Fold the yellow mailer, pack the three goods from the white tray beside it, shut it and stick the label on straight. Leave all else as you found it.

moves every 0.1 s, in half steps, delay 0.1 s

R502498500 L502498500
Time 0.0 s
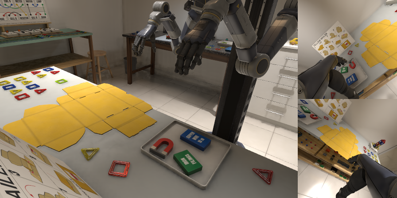C528 R497563497500600500431500428096t515488623i521606624m504606625r487607622l472604602e548568558 L532548395500600500569500572096t515512623i521394624m504394625r487393622l472396602e600555426

B503497500
B509489500
B518478500
L495502503 B527468500
B533460500
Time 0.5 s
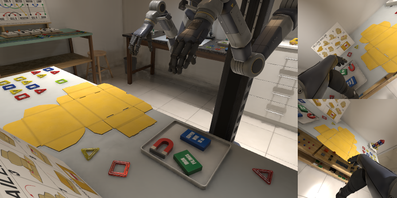C528 R490563497500600500431500428096t515488623i521606624m504606625r487607622l472604602e542567558 L525547395500600500569500572096t515512623i521394624m504394625r487393622l472396602e594554427

R495504503 B536456500
B537455500
B535457500
B531462500
B525470500
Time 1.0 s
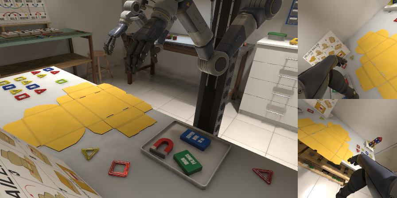C528 R457564500501600500431500428096t515488623i521606624m504606625r487607622l472604602e511568560 L492548398501600500569500572096t515512623i521394624m504394625r487393622l472396602e563555429

B517479500
B508490500
hold
hold
hold
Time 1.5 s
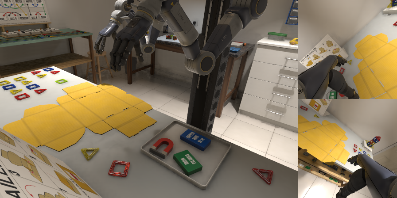C528 R448563501500600500431500428096t515488623i521606624m504606625r487607622l472604602e499568561 L483548399500600500569500572096t515512623i521394624m504394625r487393622l472396602e551555430

hold
hold
hold
hold
hold
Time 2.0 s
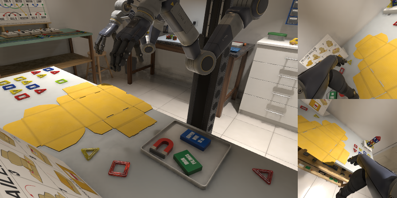C528 R448564501500600500431500428096t515488623i521606624m504606625r487607622l472604602e499568561 L483548399501600500569500572096t515512623i521394624m504394625r487393622l472396602e551555430

hold
hold
Lm500503500
Li498500500m500520498r500513502l500503502
Li496500500m500547483r501546492l502524507
